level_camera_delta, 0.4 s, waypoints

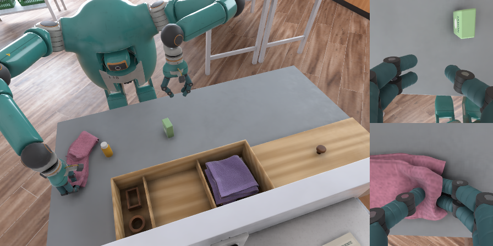R -444 749 377, -3 99 13, 23 13 -96, 12, tips 0 -16 145, 12 13 146, -12 14 146. L -59 596 675, 0 100 0, -96 0 -29, 32, tips 0 25 146, 12 -25 147, -12 -24 146. Base. Camera 767, -4 75 65, 100 5 0

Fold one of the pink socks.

R498502505509500502488t500508500i500494500m500495500 L500500500500500500501t500501500i500500500m500500500
